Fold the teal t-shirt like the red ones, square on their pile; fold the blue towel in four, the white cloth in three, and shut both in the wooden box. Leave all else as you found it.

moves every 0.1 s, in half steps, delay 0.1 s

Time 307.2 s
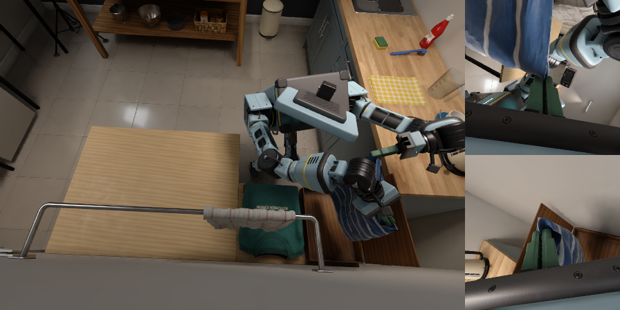C565 R632670274564556448424541450002e551693331 L626662329414550491451413495003e711692371

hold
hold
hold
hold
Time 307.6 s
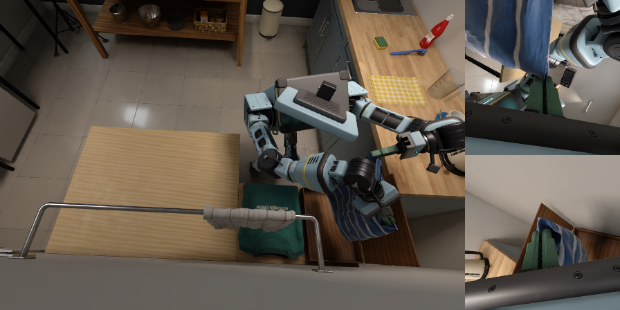C565 R632670274564556448424541450002e551693331 L626662329414550491451413495003e711692371

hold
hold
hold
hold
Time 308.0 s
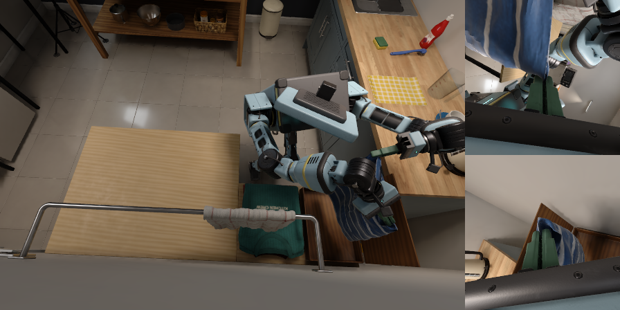C565 R632670274564556448424541450002e551693331 L626662329414550491451413495003e711692371

R497502494499504501500 L500502494499504496500
R493504490496510504500 L502506487497506494500
R491506487494514505500 L502510482496508490500
R489508485494514505500 L504512480495508488500
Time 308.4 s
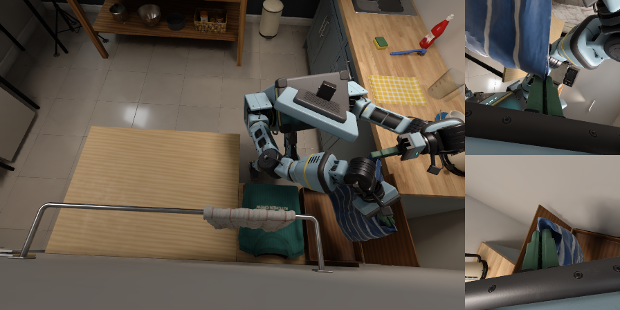C565 R632671273562556445422539452002e551693331 L626663328415552493448414497003e709692370

R488510484495516507500 L501512480496510487500
R485512484494518508500 L499514482495512486500
R485512484493520507500 L498514486494512484500
R482514484493520507500 L499516490494510484500
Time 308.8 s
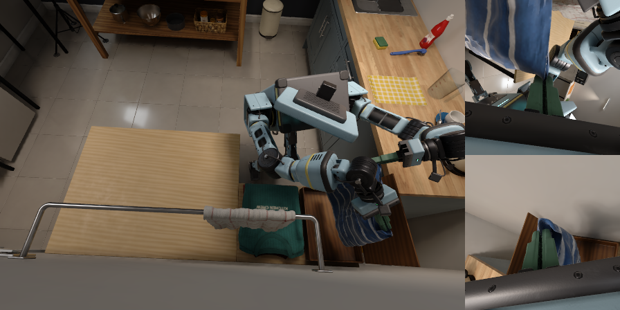C565 R629673269552557436414533460002e550693331 L627665323420559498441420504003e703689367

R481516488494520508500 L496516493495504480500
R479518489494518508500 L493518495495500477500
R476518492494514508500 L489518497495498477500
R476520492495510507500 L486520496495498480500
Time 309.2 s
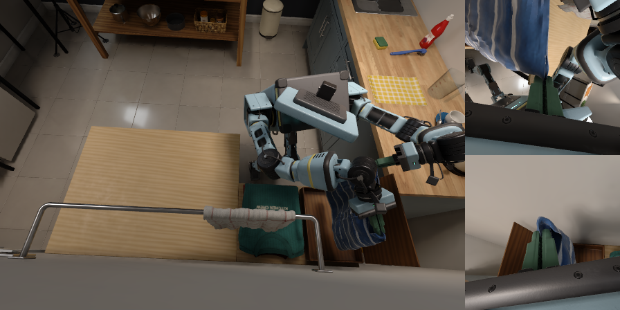C565 R625676266539556427408526471002e549693331 L626669322429570498430429509003e698686366

R476522492495510507500 L485518495495498480500
R476524492495510507500 L482518495494498478500
R476524492495508507500 L480518496494498478500
R478524493498508507500 L479516498497498481500
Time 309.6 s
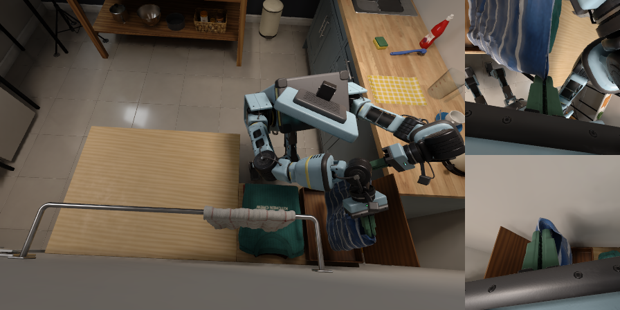C565 R620681265530555422405521478002e546696330 L623673320441580494420441511003e693682366

R478524493497508506500 L480514496498498483500
R481522493497506506500 L482512498497498484500
R481520493497506506500e480506499 L482512498495498486500
R485516495 L485510498498498489500
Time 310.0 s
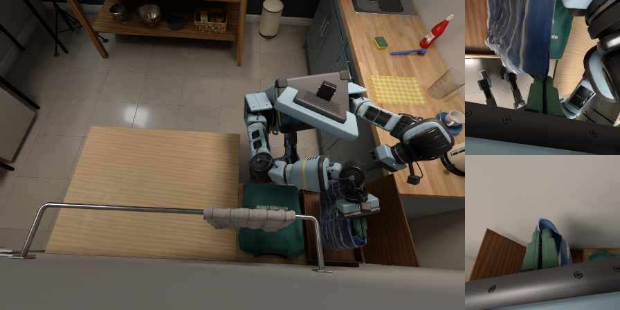C565 R616685264524554420403517482002e542698329 L619676319451587492413452511003e687680366

R490510495499502501500 L492504500499500493500
hold
R500502497
hold
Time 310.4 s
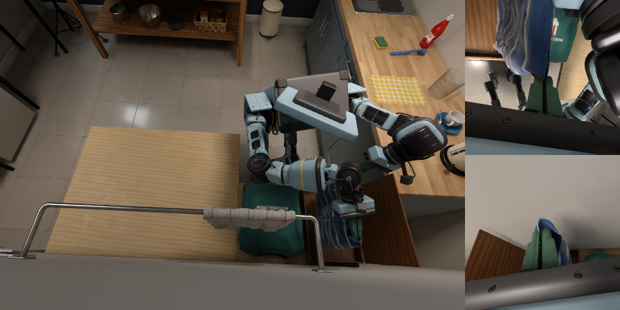C565 R613687264522554419402515484002e540699329 L616678319457590490410458511003e683678366

hold
L500498503
hold
hold
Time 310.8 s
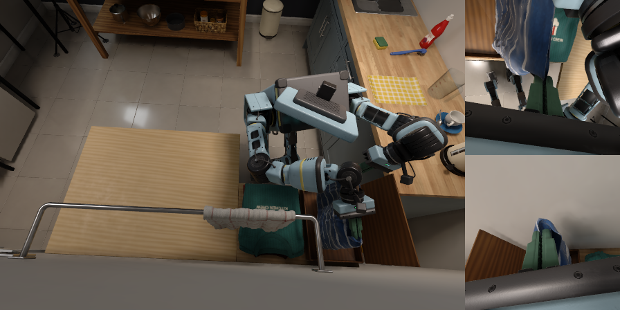C565 R613687264522554419402515484002e540699329 L616678319457590490410458511003e683678366

hold
hold
hold
hold
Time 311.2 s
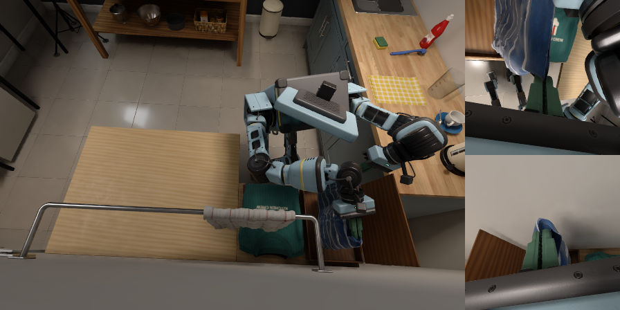C565 R613687264522554419402515484002e540699329 L616678319457590490410458511003e683678366

hold
hold
hold
hold
hold
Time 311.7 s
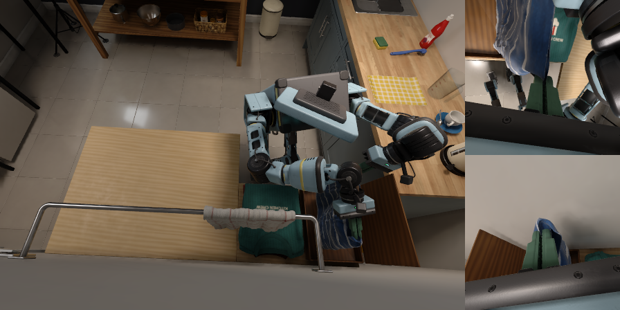C565 R613687264522554419402515484002e540699329 L616678319457590490410458511003e683678366

hold
hold
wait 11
R496504496 L497502500
R493508493499502501500 L492504497
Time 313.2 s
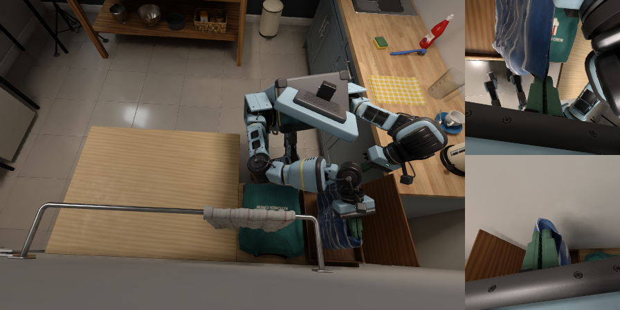C565 R613687264522554419402515484002e540699329 L616678319457590490410458511003e683678366

R491510490 L490506495
R491512490501502501500 L490508495e497498500
R491512490501502501500 L490510495500500500500
R491512490500502503500 L490510495
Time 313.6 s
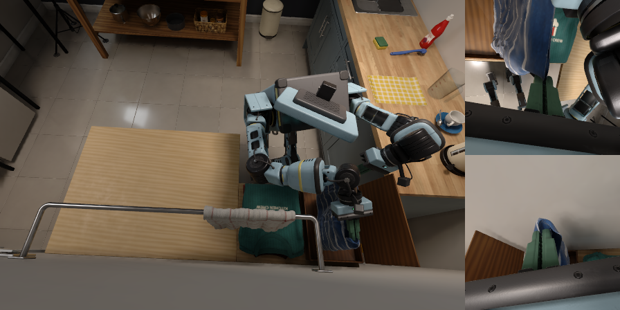C565 R612689263521554418402514485002e539700328 L615680318457590490410458511003e682679365

R491514490 L493512495
R492516491499502501500 L495512494500500500500
R495516491 L496512496
R499516493501502501500 L499514499500500497500
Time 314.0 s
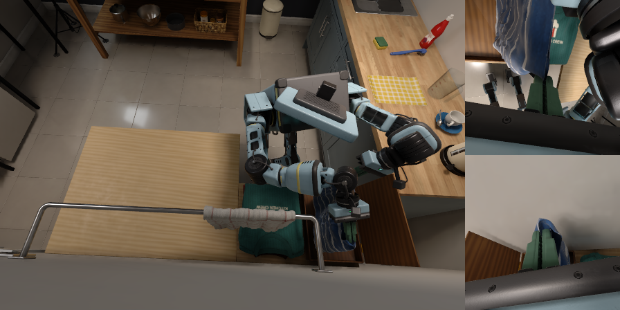C565 R610692261519554418402513486002e538701328 L613683316458590490410459511003e682680364

R503518494503500500500 L504516499
R507520496503496497500 L508516500500500497500
R510520496504496496500 L511516501
R513520496504496496500 L513516502500500497500
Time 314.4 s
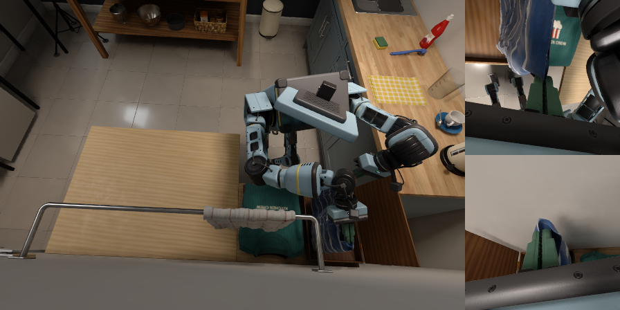C565 R610695260519555419402513486002e537704327 L613686315459591490409460511003e683681364

R516520497504494496500 L514518504
R514520498504494496500 L515518502
R514520498503496497500 L513518502500500497500
R513522496503496497500 L513516502
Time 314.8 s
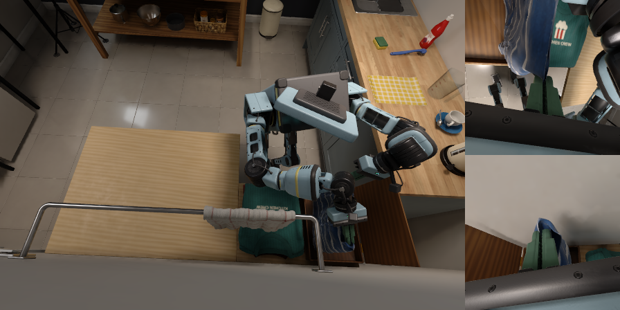C565 R613699260524558422403517483002e538706327 L616690315461591489408462511003e687684363

R513522496503496497500 L513518502500498497500
R513520496504496496500 L513518502
R513518496 L510516502500500497500
R507518496503498497500 L510516502e510498502
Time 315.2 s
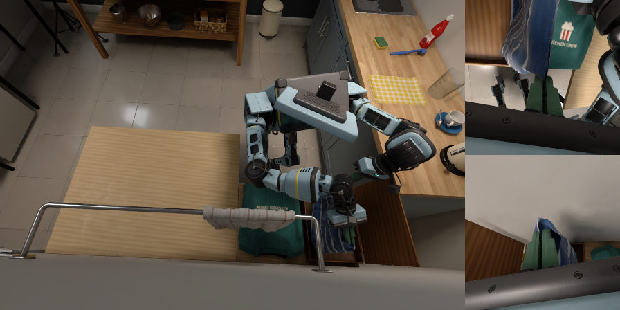C565 R616704260527559424404520481002e539709326 L619694315463592489407464510003e690686363

R503518497503498497500 L504516502500500497500
R500518497503498497500e492504500 L501514501
R500518497503498497500 L500516503500500497500
R499516499504498499500 L500514503500500497500
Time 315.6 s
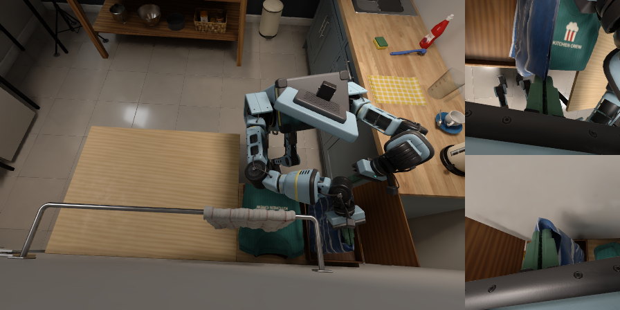C565 R617707260529561426404522480002e538711326 L620698315465593489406466510003e691686363

R499514499 L497512503500500497500
R497514497501498499500 L497512503
R497514497501498499500 L497512503
R494512497 L496508501500500500500
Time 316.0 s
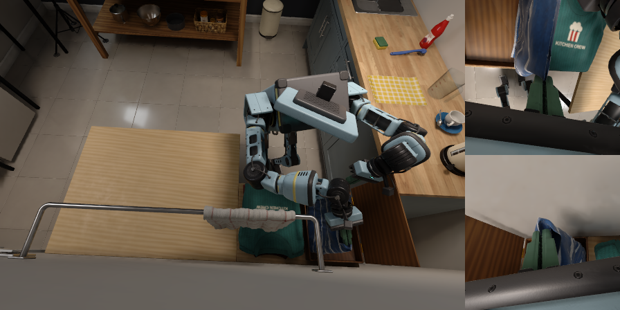C565 R617710260531562428405523479002e537712326 L620701315467594489406468510003e692688363

L499504501
hold
L500500503500500500500
hold
hold
